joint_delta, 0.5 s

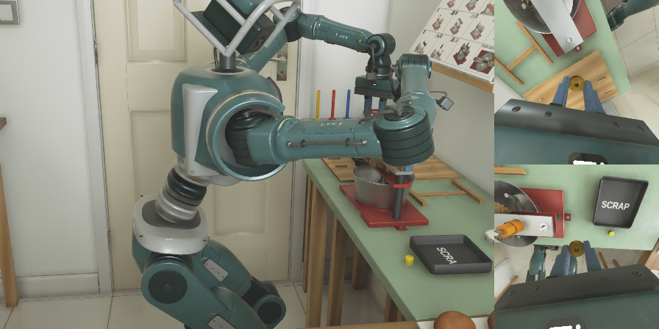R joints 106 48 -85 114 -74 101 -127, 395 -182 177, 1 1 -100, 25 -97 -1, 27. L joints 130 33 -120 96 -58 81 95, 460 158 181, 0 -1 -100, -69 73 0, 27. Torso joints 264. Base. Camera -144 -1285 579, 16 93 -33, 99 -17 1

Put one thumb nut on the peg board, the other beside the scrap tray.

R423599427586402410594473 L392566492504389454071473 B500500500
